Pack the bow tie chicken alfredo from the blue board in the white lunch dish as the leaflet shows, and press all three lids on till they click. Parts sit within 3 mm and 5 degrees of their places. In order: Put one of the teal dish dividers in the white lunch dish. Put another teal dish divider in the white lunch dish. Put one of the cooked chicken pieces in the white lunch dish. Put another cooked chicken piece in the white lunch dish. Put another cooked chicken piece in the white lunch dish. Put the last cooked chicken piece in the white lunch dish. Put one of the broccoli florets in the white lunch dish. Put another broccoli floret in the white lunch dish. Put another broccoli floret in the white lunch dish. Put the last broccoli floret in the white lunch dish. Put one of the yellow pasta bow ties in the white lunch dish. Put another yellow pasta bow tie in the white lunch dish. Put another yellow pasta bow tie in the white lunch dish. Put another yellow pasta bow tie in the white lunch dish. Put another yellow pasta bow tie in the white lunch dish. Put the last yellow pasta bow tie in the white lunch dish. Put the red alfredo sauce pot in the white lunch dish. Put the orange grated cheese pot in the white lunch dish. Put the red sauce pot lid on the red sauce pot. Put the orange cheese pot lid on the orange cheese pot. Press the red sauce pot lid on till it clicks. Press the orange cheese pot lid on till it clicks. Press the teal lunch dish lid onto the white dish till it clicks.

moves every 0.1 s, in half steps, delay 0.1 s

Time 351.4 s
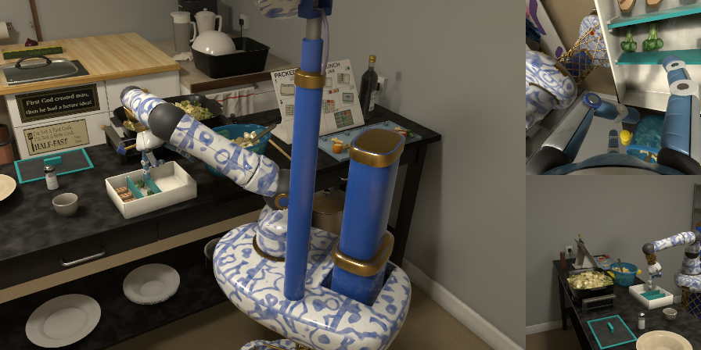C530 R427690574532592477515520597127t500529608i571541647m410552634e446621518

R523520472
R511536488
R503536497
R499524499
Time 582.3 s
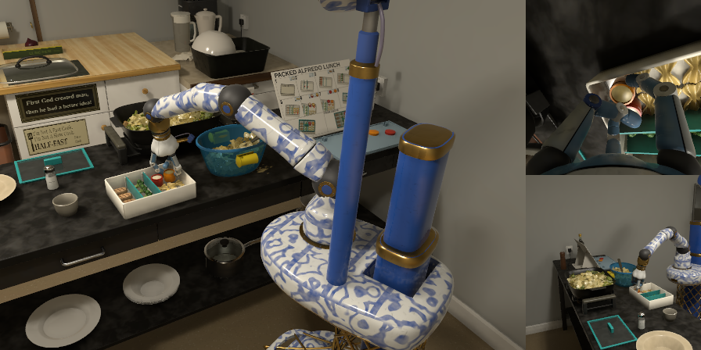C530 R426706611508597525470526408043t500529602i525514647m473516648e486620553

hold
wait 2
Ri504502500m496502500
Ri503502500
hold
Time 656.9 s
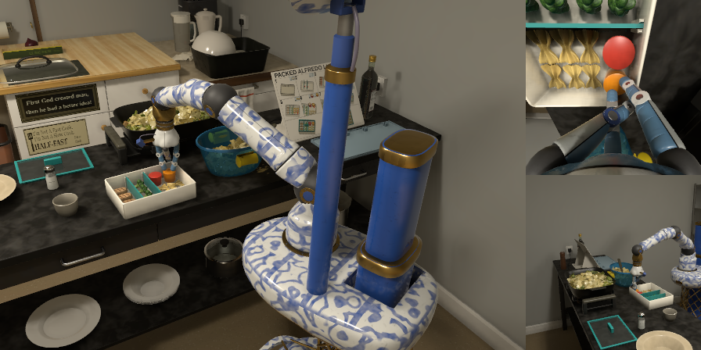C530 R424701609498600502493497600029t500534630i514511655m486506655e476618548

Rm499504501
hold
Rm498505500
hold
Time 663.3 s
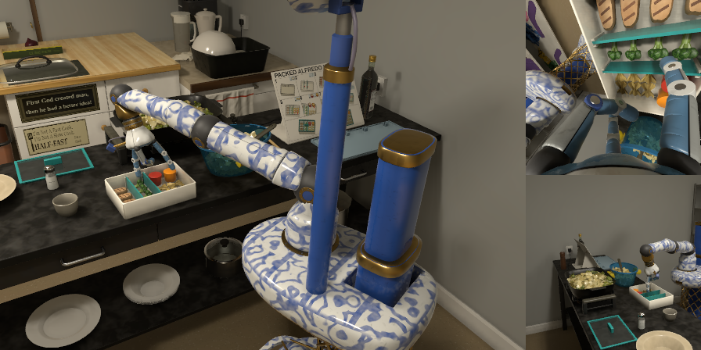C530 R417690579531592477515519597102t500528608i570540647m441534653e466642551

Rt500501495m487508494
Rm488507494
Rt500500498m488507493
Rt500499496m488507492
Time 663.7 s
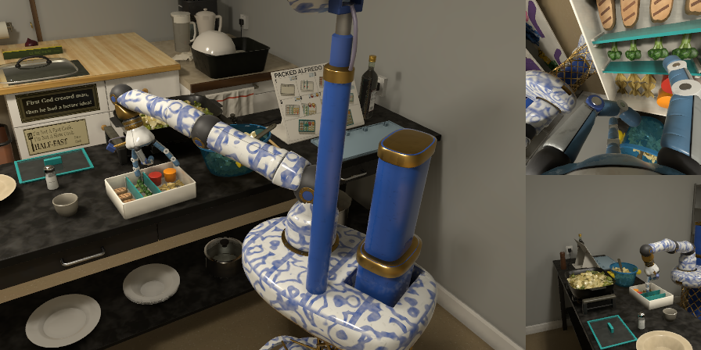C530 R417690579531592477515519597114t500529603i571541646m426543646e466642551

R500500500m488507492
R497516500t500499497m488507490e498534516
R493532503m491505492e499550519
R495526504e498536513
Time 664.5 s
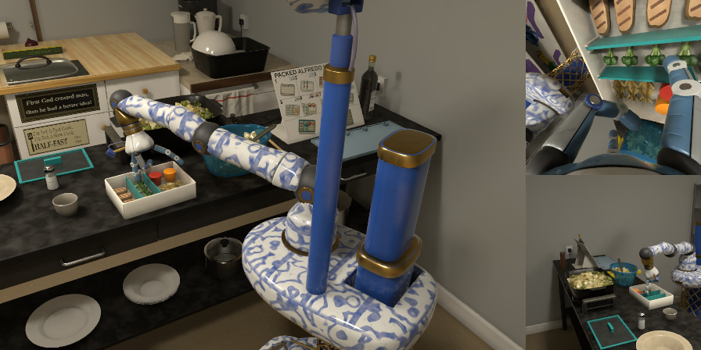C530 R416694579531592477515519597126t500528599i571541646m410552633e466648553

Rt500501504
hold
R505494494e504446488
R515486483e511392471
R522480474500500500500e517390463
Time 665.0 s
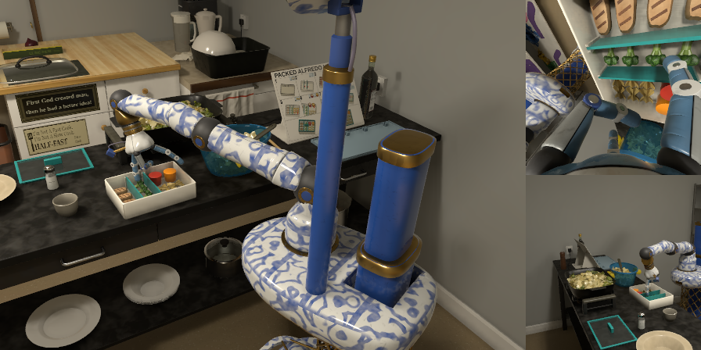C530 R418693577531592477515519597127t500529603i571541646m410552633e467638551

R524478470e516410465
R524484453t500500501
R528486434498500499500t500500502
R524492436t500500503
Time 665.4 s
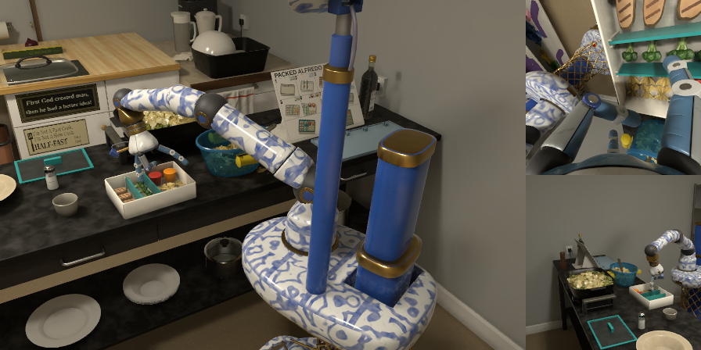C530 R423690568531592476515520597127t500529604i571541646m410552633e472619542

R515498456
R506500477
hold
Rt500500501
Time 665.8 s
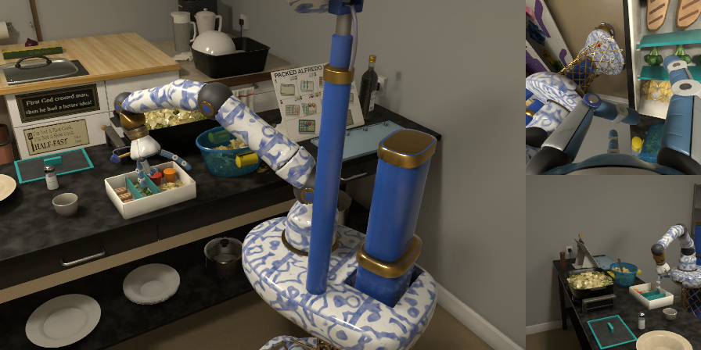C530 R425690562532592476515520597127t500529606i571541646m410552633e474614538

R500500500
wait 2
R500500500
hold
R500502500
R498520499
R498542499502500501500
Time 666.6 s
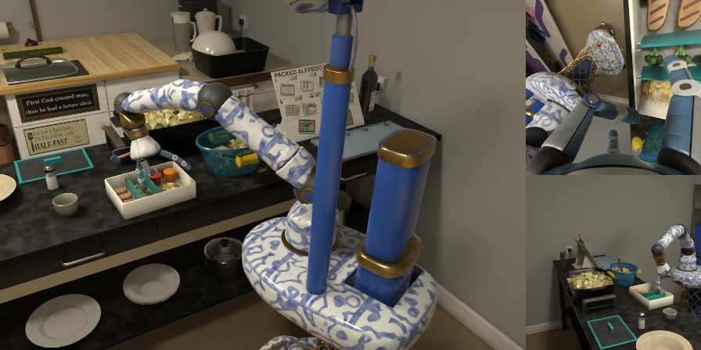C530 R425690562532592476516520597127t500528607i571541646m410552633e473614538

R498554499
R498554499
R500544500
R500528500
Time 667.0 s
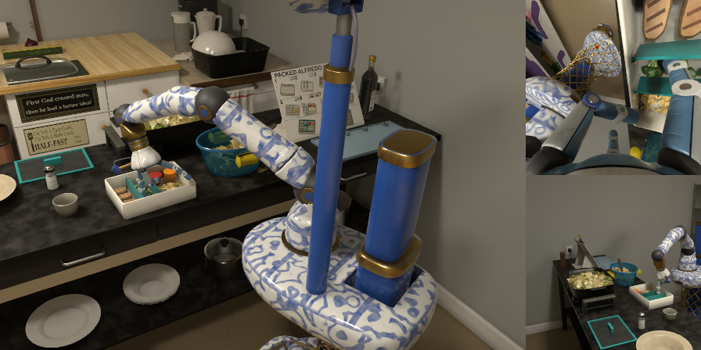C530 R424702561532592476516520597127t500528607i571541646m410552633e471618538

R502514497
R505504494
R505500496
Ri501500500
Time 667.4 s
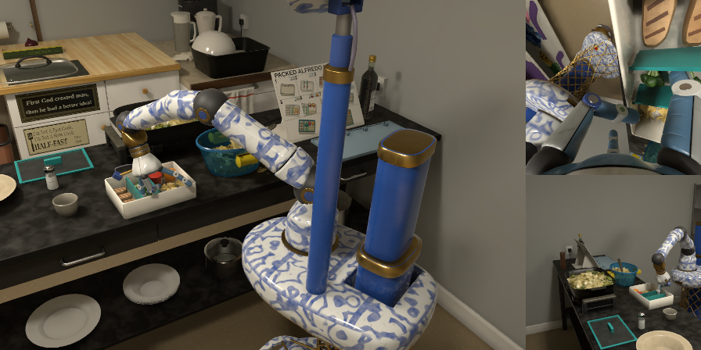C530 R425704561531592476516520597127t500528607i571541646m410552633e471617538

hold
R499496502
R499474502
R500448503i499500500
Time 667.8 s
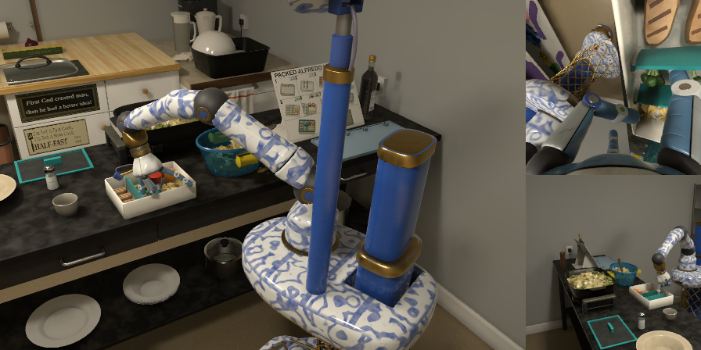C530 R425704561531592476515520597128t500528607i572541646m410552633e472617538

R513438509
R526442519
R530458524t500500501
R526476522
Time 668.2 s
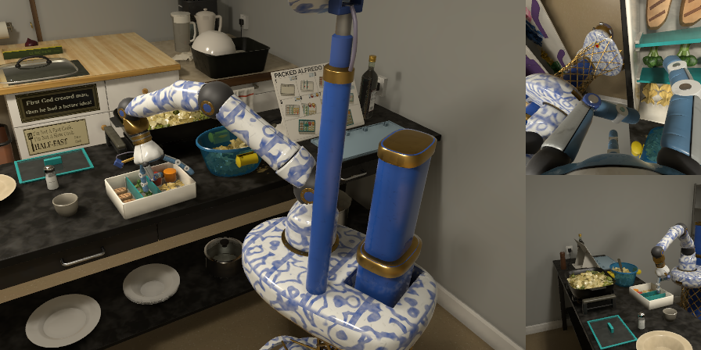C530 R428692564531592477515519597127t500528607i571541646m410552633e476611538

R515492513
hold
hold
hold
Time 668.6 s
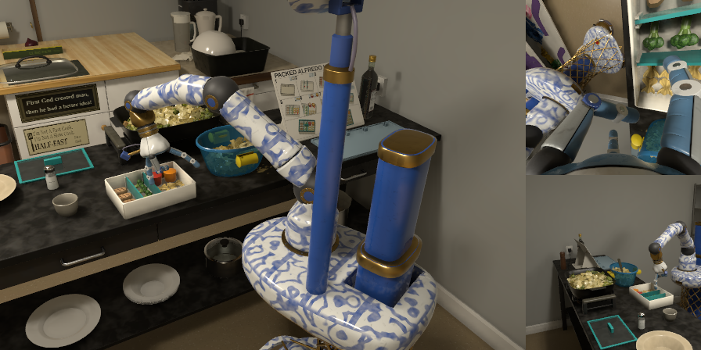C530 R431690566531592476515520597127t500528608i571541646m410552633e477610539

hold
B502500500
B509500500
B519500500
B527500500
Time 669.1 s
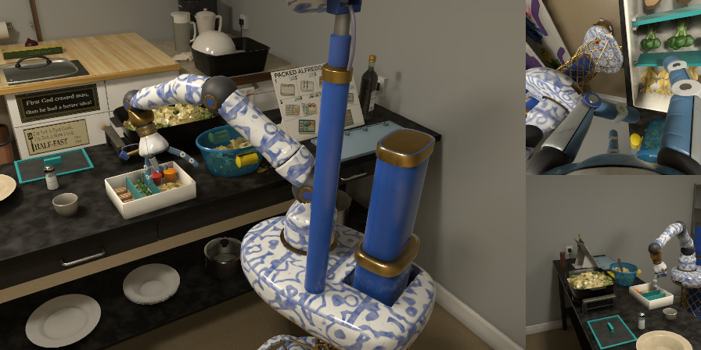C530 R428690568531592477515519597127t500528608i571541646m410552633e474610541

B530500501
B527500501
B519500500
B509500500
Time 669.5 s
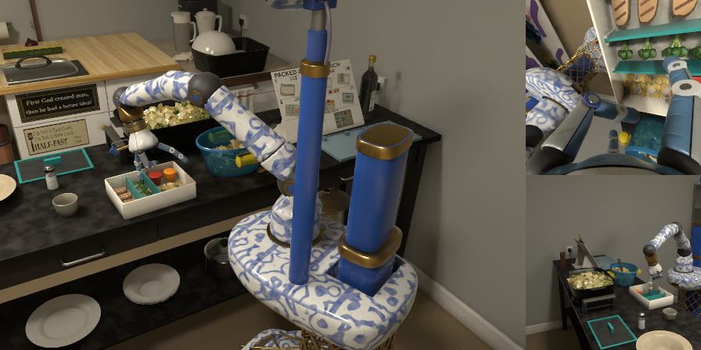C530 R419690575532592476515520597127t500528608i571541646m410552633e466610548

hold
hold
hold
hold
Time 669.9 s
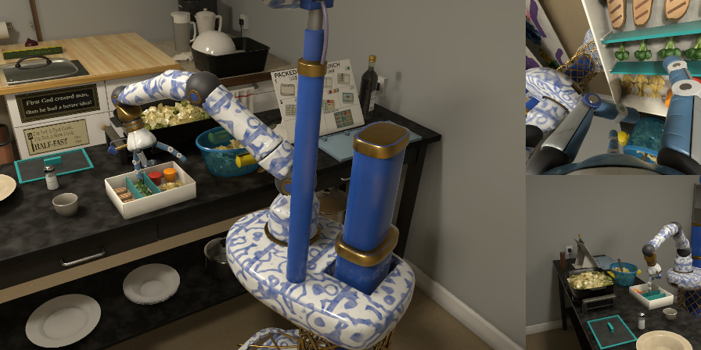C530 R419690576531592477515520597127t500528608i571541646m410552633e465610548

hold
R492498511
R484498523
R482500524
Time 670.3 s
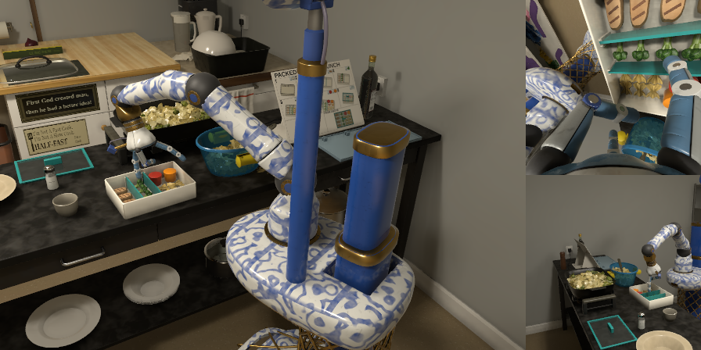C530 R417690578532592477515519597127t500528608i571541646m410552633e464612550

R488500516
R494500508
hold
hold
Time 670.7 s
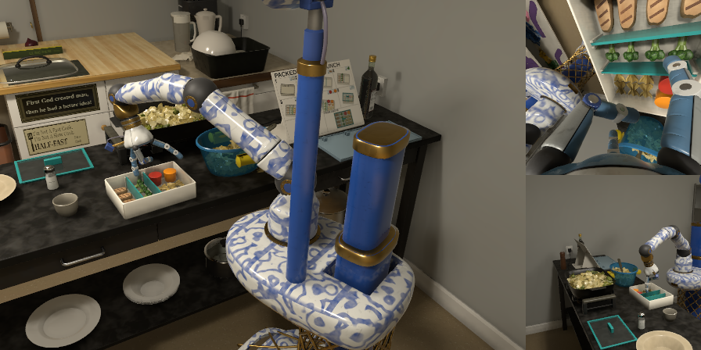C530 R416690580531592477515520597127t500528608i571541646m410552633e463615551

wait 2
R497528498
R496554495
R495556496
R500540497
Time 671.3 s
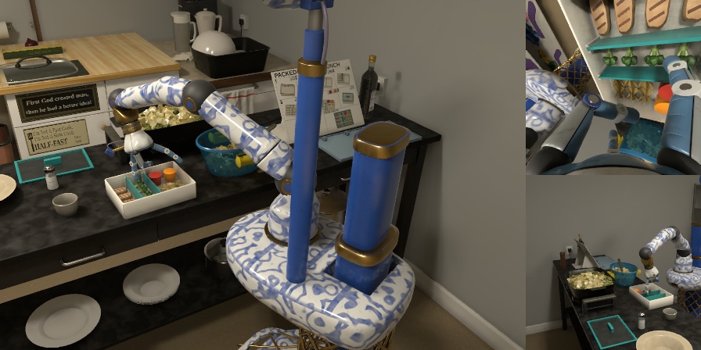C530 R415697579532592476515520597127t500528608i571541646m410552633e461618552

R504522498
R507506498
R507498498
hold
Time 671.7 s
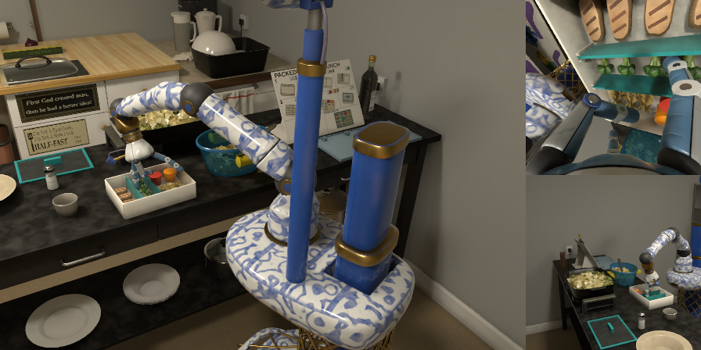C530 R416701579531592476515520597127t500528608i571541646m410552633e461618551

R497500500
R496496502
R499478502
R503458502
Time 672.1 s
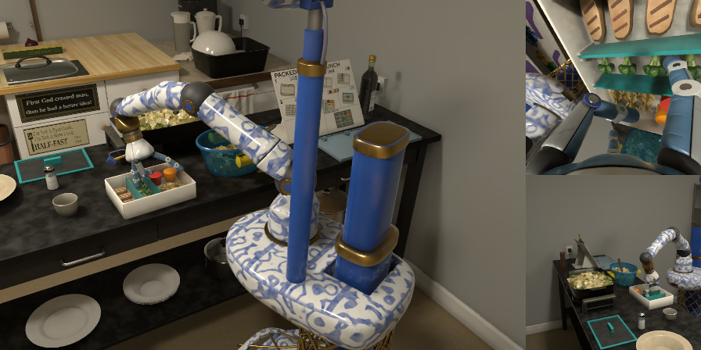C530 R415700579532592477515520597127t500528608i571541646m410552633e461617551

R516452509
R527456517
R529470518
R521482515
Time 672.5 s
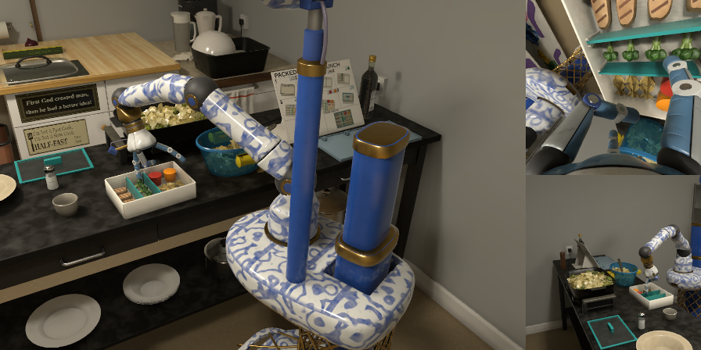C530 R419691581531592477515519597127t500528608i571541646m410552633e465612551

R511492508
hold
hold
hold
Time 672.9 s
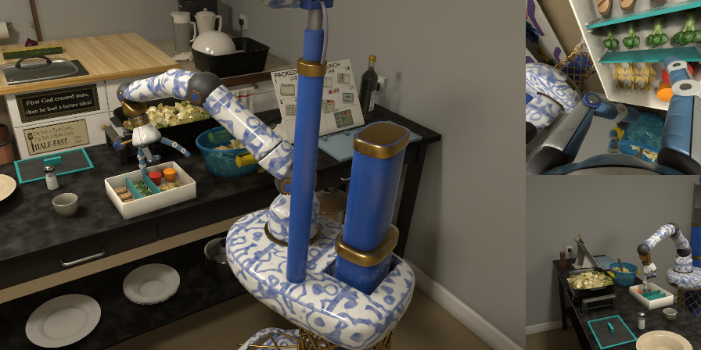C530 R421689583531592477515519597127t500528608i571541646m410552633e466611552

hold
R490480510505508506500
R479462522511518513500
R474458528517530520500
R473466530524538525500
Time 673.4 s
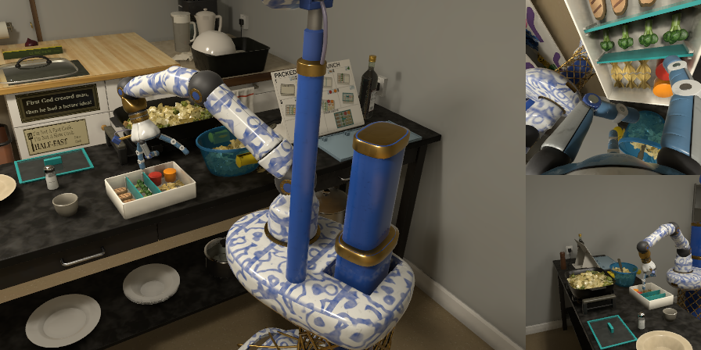C530 R418685586524595479523516596127t500528608i571541646m410552633e468608551

R472468529530540524500
R473470527531538522500
R475476524525530516500
R481482519517520510500
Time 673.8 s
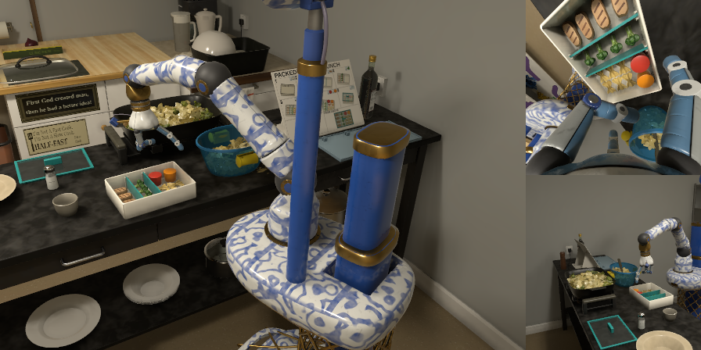C530 R412678592504600494547503588127t500528608i571541646m410552633e473601546

R490490510508510506500
R498496503503504502500
hold
hold
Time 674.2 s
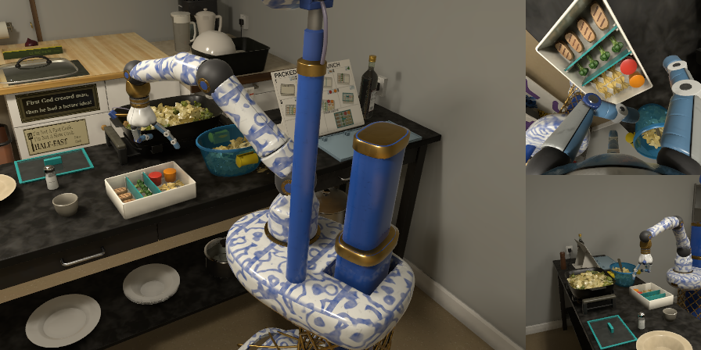C530 R410676594500600500553500584127t500528608i571541646m410552633e473601545

hold
Rt500495509i497498500m505497505
Rt500484521i488493503m513492510
Rt500480524i481488505m518490511
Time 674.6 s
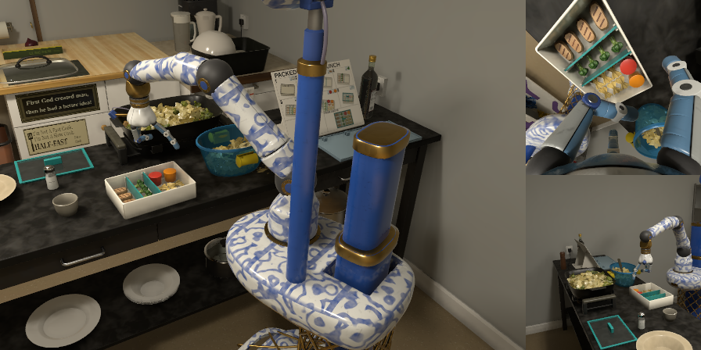C530 R410676594500600500553500585109t500519623i564537648m417547640e473600545

Rt500478521i481488504m518489510
Rt500476517i480489502m519489508
Rt500476513i480489501m519489506
Rt500474511i482490500m520489505
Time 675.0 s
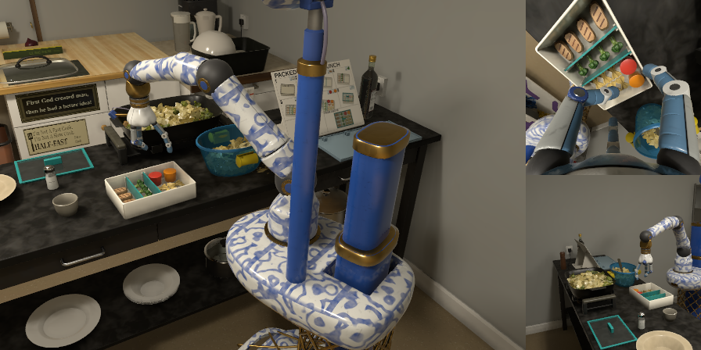C530 R410676594500600500553500585070t500493643i542525651m438536649e473600545

Rt500473508i484491499m520489503
Rt500472505i485491498m520489501
Rt500472503i486492498m520489500
Rt500471500i487492498m518490499
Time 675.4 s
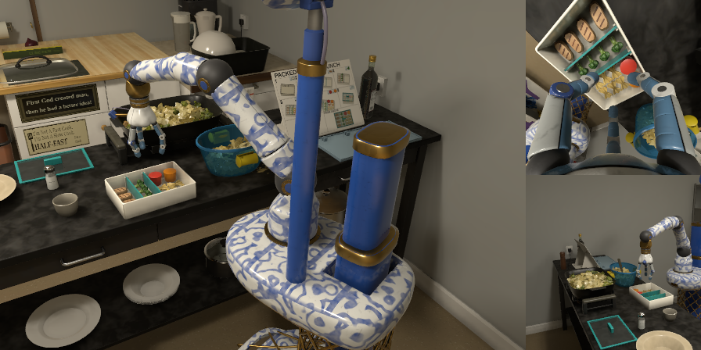C530 R410676594500600500553500585060t500458652i524514650m462522652e473600545

Rt500471497i487493497m516491499
Rt500476496i489493497m515491498
Rt500484497m514492497 B501504499
Rt500490498m514492497 B503510496
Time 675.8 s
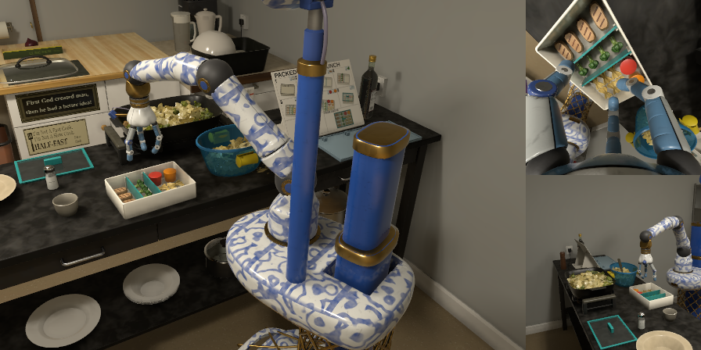C530 R410676594500600500553500585056t500427648i510506647m480512650e473600545

Rt500492498m511493497 B505517493
Rt500492498i499500500 B506524491
Rt500493498 B508531488
Rt500493498 B510537486
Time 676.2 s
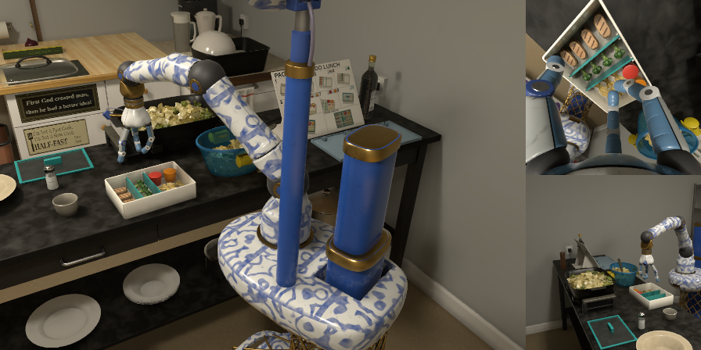C530 R402676591500600500556500583054t500416646i509505647m491505647e465600541

B512543483
B513548481
B515554479
B516557479
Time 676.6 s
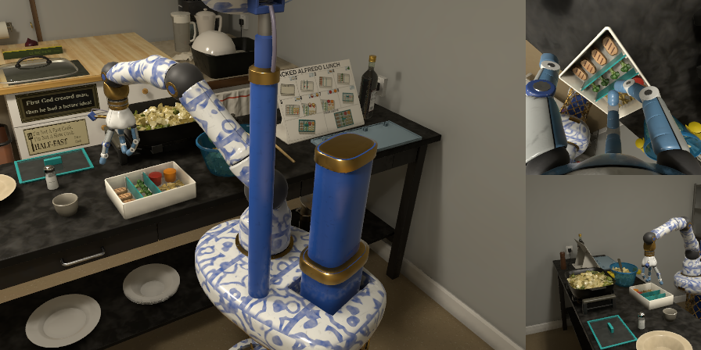C530 R389676586500600500561500580056t500412645i509505647m491505647e450600533

B517561477
R498500499 B517563476
B518566475
B518566475
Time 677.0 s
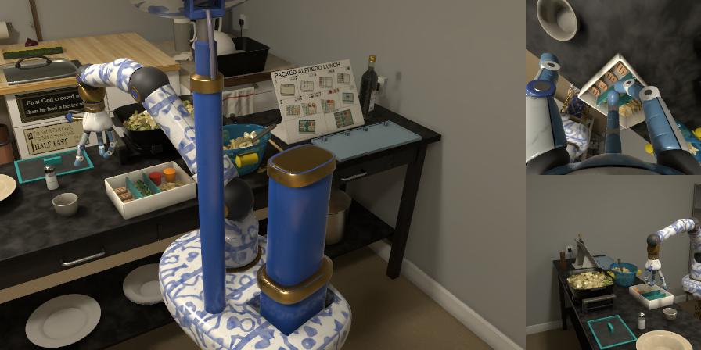C530 R374676582500600500565500576056t500412645i509505647m491505647e429600523

B518566475
B518564475
B518563475
B517561476
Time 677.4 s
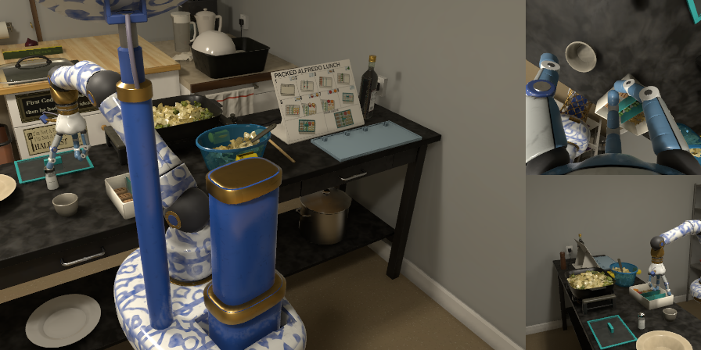C530 R356676578500600500571500571056t500412645i509505647m491505647e407601515

B516558478
B515553480
B513549481
B512544483
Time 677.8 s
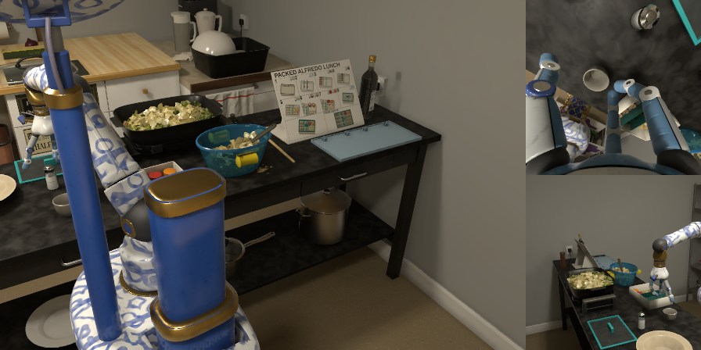C530 R341676575500600500575500566056t500412645i509505647m491505647e387601510

B510538486
B508531489
B506525490
B505517493
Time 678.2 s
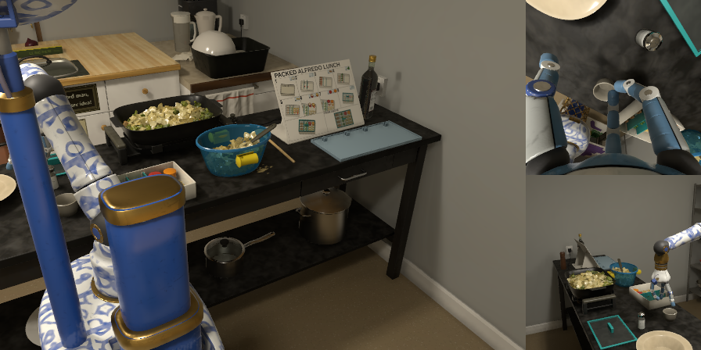C530 R331676574500600500577500563056t500412645i509505647m491505647e376601507

B503510496
hold
hold
hold
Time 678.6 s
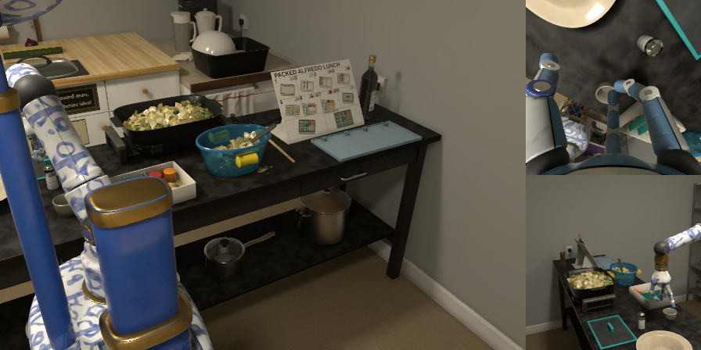C530 R330676574500600500578500563056t500412645i509505647m491505647e374601507

hold
hold
hold
R498506533506502506500
R494512565515504511500
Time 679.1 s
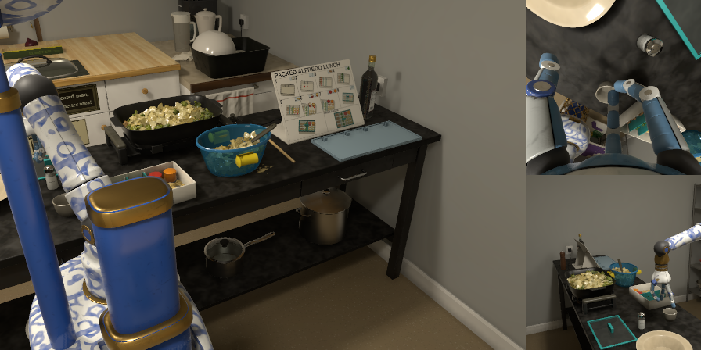C530 R330676575499600500578500563056t500412645i509505647m491505647e374601508

R494516586524508518500
R494516594531510522500
R496518595534510525500
R493518598536510526500
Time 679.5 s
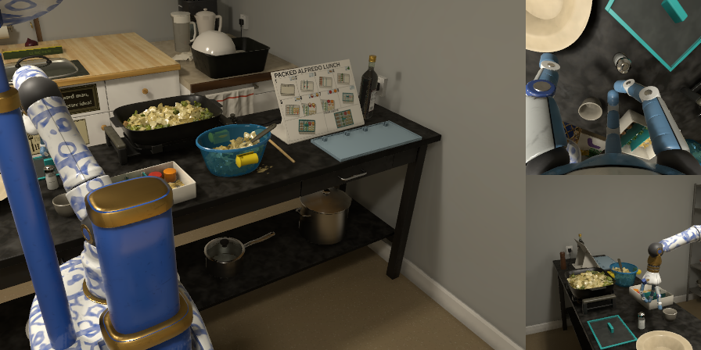C530 R328680596485597521582500557056t500412645i508505647m491505647e375604513

R493518598538510524500
R493522596539510523500
R494530594537508522500
R494540594532508518500
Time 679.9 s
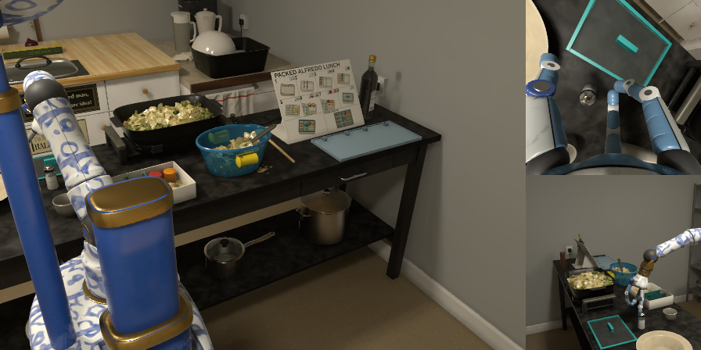C530 R326684614474587543585500552056t500412645i508505647m491505647e376608518

R493552590521506513500
R492556581512502508500
R497548564
R497534543504500501500
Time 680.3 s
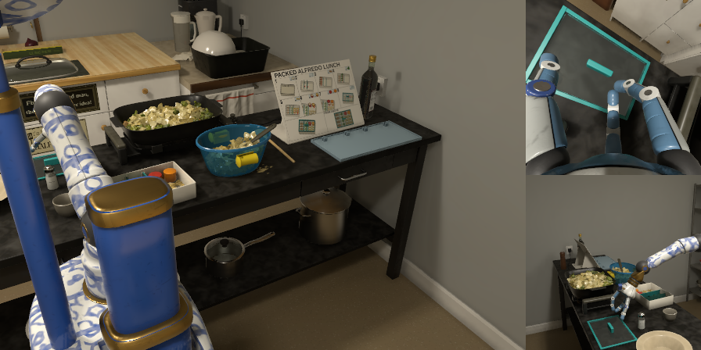C530 R324695634469579554587500549056t500412645i508505647m491505647e375622529

R497516522
hold
hold
hold
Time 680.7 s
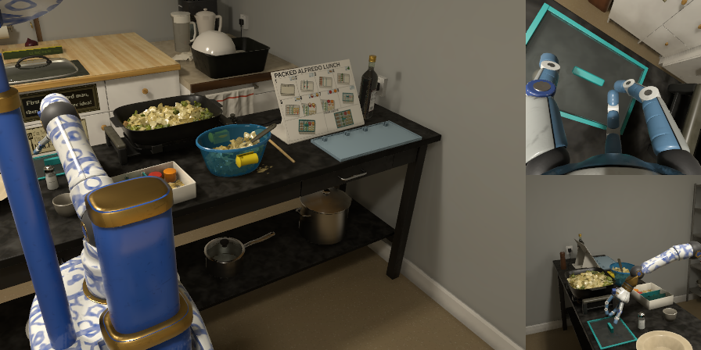C530 R324697637469578554587500549056t500412645i508505647m491505647e375626531

hold
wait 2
R499498502
hold
hold
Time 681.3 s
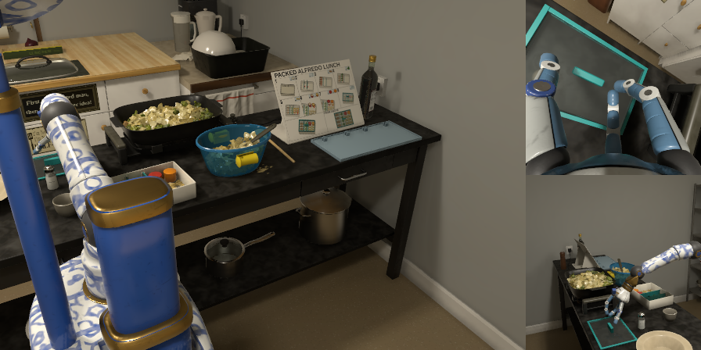C530 R324697637469578555587500549056t500412645i508505647m491505647e375626531

hold
R496526507
R494550513
R495552511
R497536503
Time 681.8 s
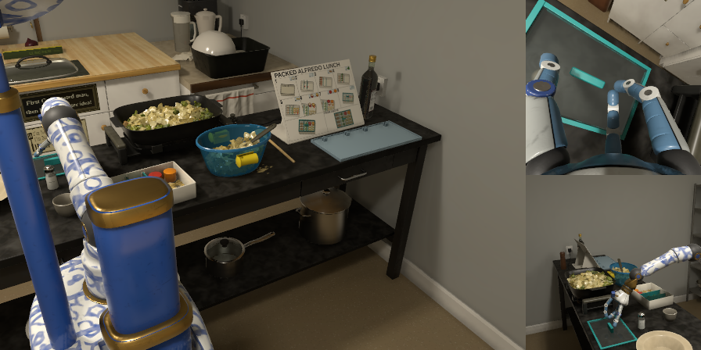C530 R323704639469578554587500549056t500412645i508505647m491505647e374632533

R497524497
R495518496
R494508498
hold
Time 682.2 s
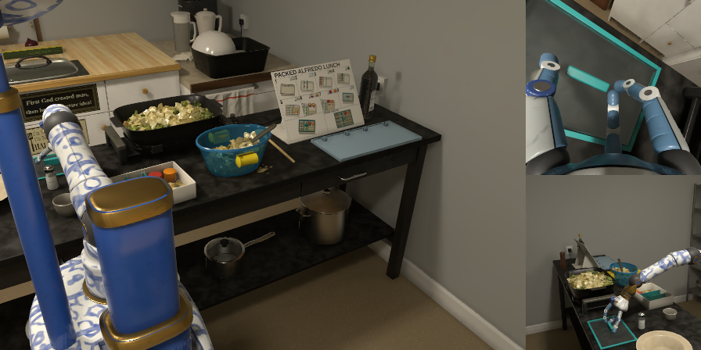C530 R322709639469578555587500549056t500412645i508505647m491505647e373634534

hold
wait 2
R501502496
R502504494
hold
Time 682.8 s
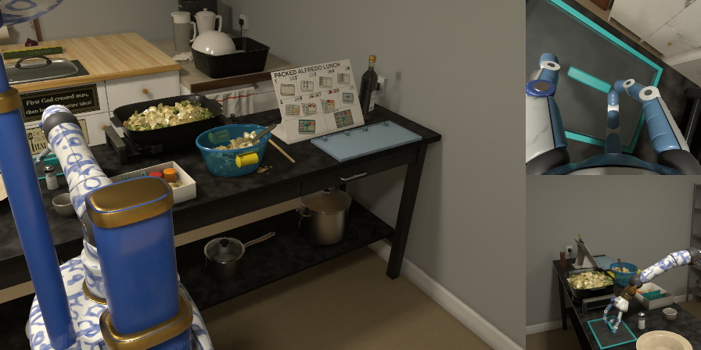C530 R322709638469578555587500549056t500412645i508505647m491505647e373634534

hold
hold
Rt500509502i491495493m510495493
Rt500511503
Rt500512503
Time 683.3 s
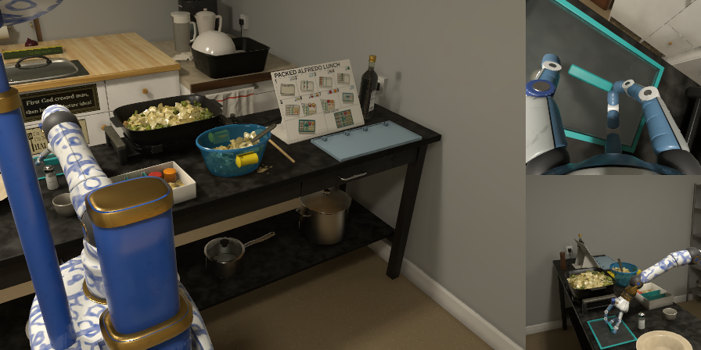C530 R322709638469578555587500549045t500421647i506502643m494502644e373633534

Rt500514502
Rt500513501
Rt500514501
Rt500517500
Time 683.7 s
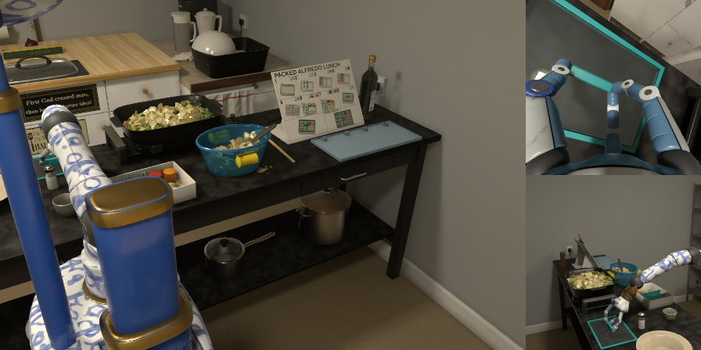C530 R322709638469578555587500549040t500430648i506504644m494504644e373634533

Rt500520500i493496496
Rt500523500
Rt500527499i491492494m510489492
R500500500t500530498i488488492m512486489
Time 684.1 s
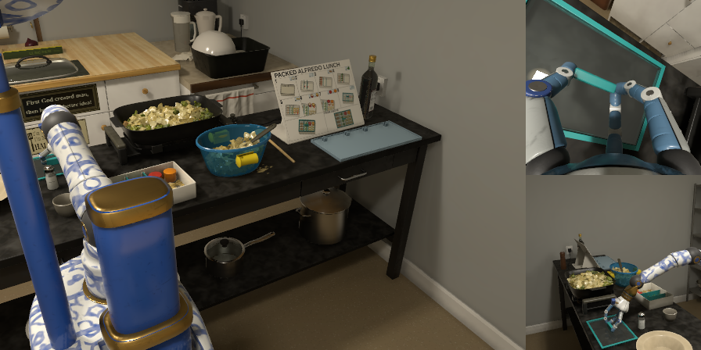C530 R322709638469578555587499549039t500437647i507507645m495508644e373633533

Rt500533497
R500496500t500533497
R500482500t500533497m511484490
R500466500t500532497i489486491
R500460500
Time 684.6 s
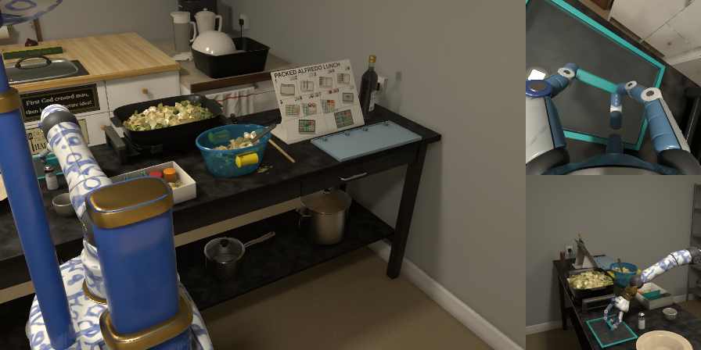C530 R322707638469578555587500549039t500439647i506509645m494509645e373632533

R502464501
R500478500
hold
hold
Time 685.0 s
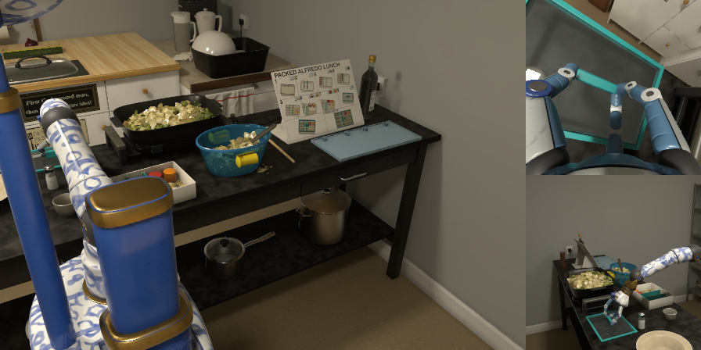C530 R322701638469578555587500549039t500439647i506509645m494509645e373630532

hold
hold
R504466495
R507432490
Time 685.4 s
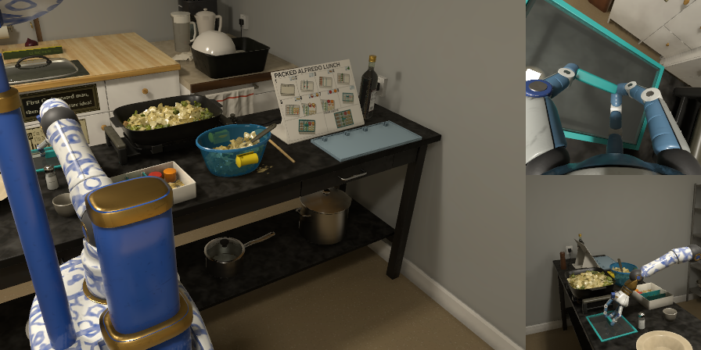C530 R322699638469578555587500549039t500439647i506509645m494509645e373628532

R512410481
R514412475
R523424459
R534440444
